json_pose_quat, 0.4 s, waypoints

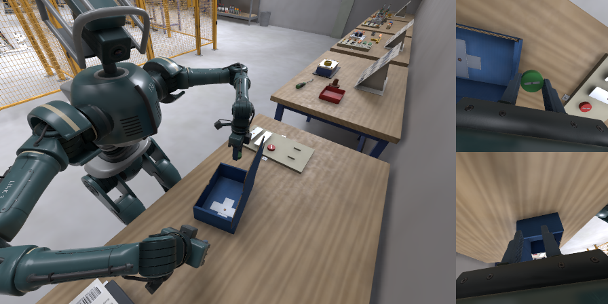R 469 -233 133, -1 56 -83, -100 -5 -2, 34. L 421 160 119, -1 1 -100, -4 100 1, 38. Base. Camera 632 -442 697, -29 69 -67, 90 43 5
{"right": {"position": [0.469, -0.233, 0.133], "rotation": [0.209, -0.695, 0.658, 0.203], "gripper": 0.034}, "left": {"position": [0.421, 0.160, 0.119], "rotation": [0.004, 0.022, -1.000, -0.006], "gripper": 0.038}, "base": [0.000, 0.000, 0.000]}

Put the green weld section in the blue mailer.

{"right": {"position": [0.469, -0.234, 0.133]}, "left": {"position": [0.451, 0.080, 0.097], "rotation": [0.000, 0.023, -1.000, -0.006], "gripper": 0.028}}
